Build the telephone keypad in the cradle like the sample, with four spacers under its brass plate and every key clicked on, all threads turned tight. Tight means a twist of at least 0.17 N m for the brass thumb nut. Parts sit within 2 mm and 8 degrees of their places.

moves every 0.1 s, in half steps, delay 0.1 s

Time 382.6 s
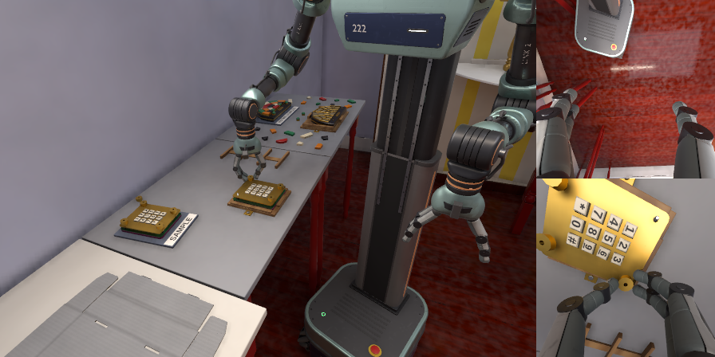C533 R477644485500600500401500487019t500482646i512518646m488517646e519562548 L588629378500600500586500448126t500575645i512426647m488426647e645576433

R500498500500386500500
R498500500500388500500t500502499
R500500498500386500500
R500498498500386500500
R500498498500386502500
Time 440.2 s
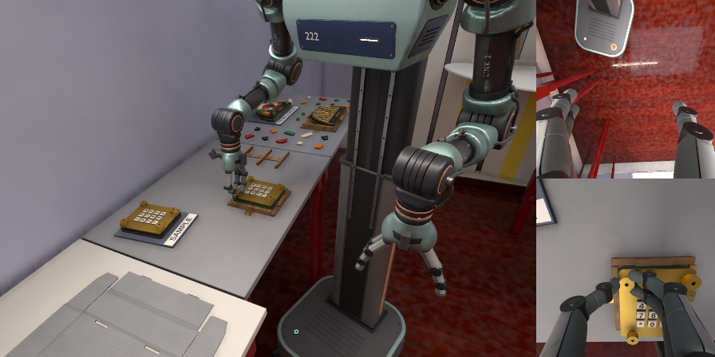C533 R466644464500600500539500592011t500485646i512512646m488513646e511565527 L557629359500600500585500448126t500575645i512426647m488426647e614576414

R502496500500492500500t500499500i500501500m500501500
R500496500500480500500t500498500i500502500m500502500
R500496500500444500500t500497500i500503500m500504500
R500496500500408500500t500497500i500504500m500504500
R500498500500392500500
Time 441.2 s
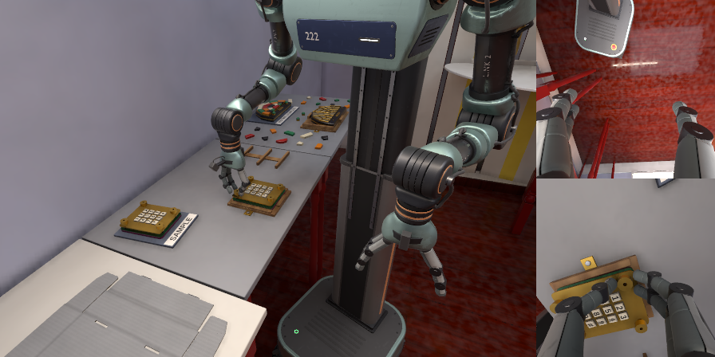C533 R466644464500600500417500556022t500480646i512518646m488518646e510565527 L557629359500600500585500448126t500575645i512426647m488426647e614576414

R500500498500388500500
R500498500500386500500
R500498500500388500500
R500498500502388500500
R500500500500388500500
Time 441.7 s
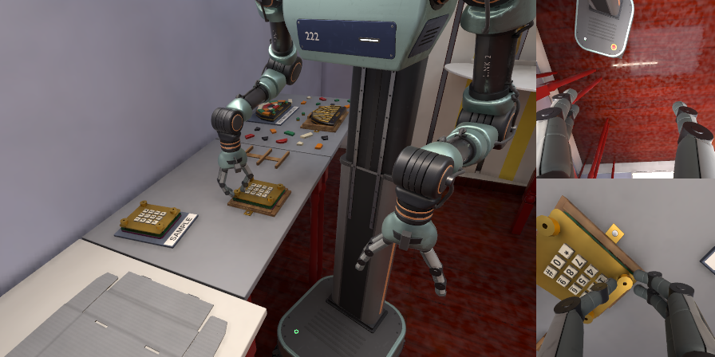C533 R466644464500600500411500455022t500480645i512519647m488518646e510565527 L557629359500600500585500448126t500575645i512426647m488426647e614576414

R500500500500388500500
R502498500500386500500
R502498498500386500500
R500498500500388500500
R500500500500386500500
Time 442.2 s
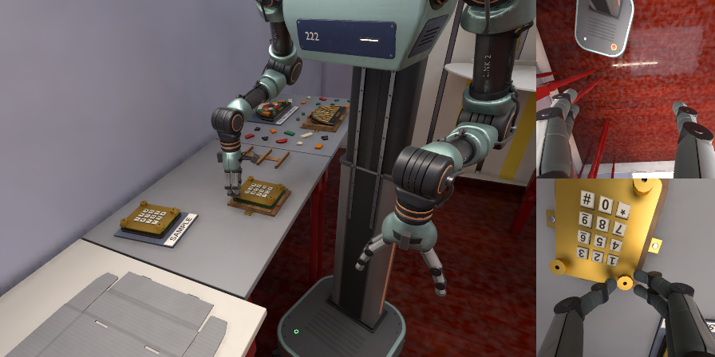C533 R466644464500600500507500400022t500479645i512519647m488518646e510565527 L557629359500600500585500448126t500575645i512426647m488426647e614576414

R500500500500388500500
R500498500500388500500
R500498500500386502500
R500498500500386502500
R502500500502388500500
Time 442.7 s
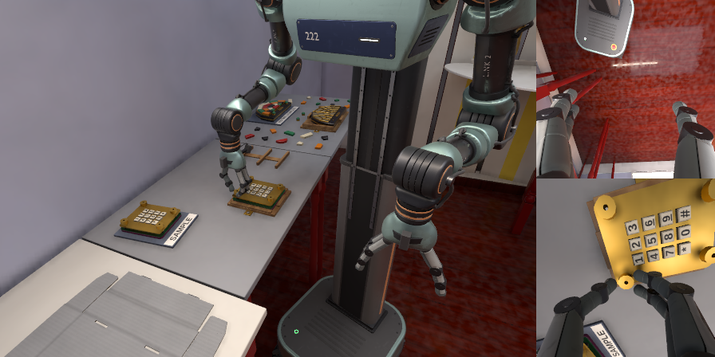C533 R466644464500600500586500449022t500479645i512519647m488518646e510565527 L557629359500600500585500448126t500575645i512426647m488426647e614576414

R502500500502388500500
R502498498500386500500
R500498500500388500500
R500498500500388500500
R500500500500420500500
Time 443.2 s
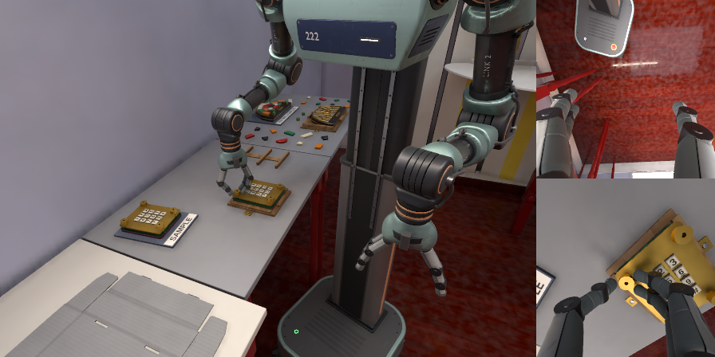C533 R466644464500600500586500551022t500479645i512519647m488518646e510565527 L557629359500600500585500448126t500575645i512426647m488426647e614576414

R500500500500468500500
hold
hold
Rt500504500i500495500m500495500
R502500500500502500500
R502500500500504500500t500504500
